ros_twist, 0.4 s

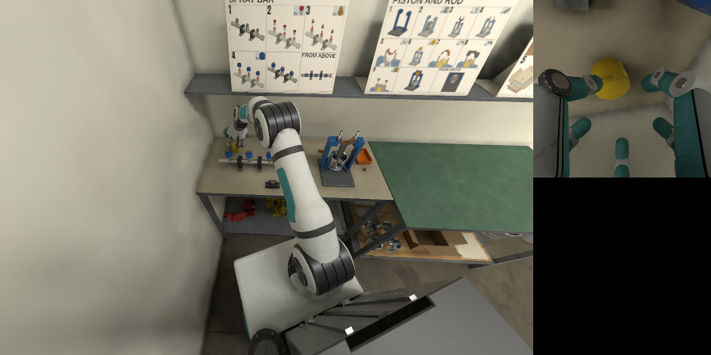R 829 65 86, 44 16 -88, 83 30 47, 80, tips 0 -48 147, 45 -15 147, 28 39 146, -28 39 147, -46 -15 147. Base. Camera 14 162 771, 57 -20 -80, -33 -94 0

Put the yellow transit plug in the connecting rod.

twist: {linear: {x: -0.002, y: 0.002, z: -0.022}, angular: {x: 0.00, y: -0.01, z: 0.00}}
gripper: {position: 0.080}
thumb: {thumb_x: 0.000, thumb_y: 0.000, thumb_z: 0.000}
index: {index_x: 0.000, index_y: 0.000, index_z: 0.000}
middle: {middle_x: 0.000, middle_y: 0.000, middle_z: 0.000}
ring: {ring_x: 0.000, ring_y: 0.000, ring_z: 0.000}
little: {little_x: 0.000, little_y: 0.000, little_z: 0.000}
cmd_vel: {linear: {x: 0.000, y: 0.000}, angular: {z: 0.000}}
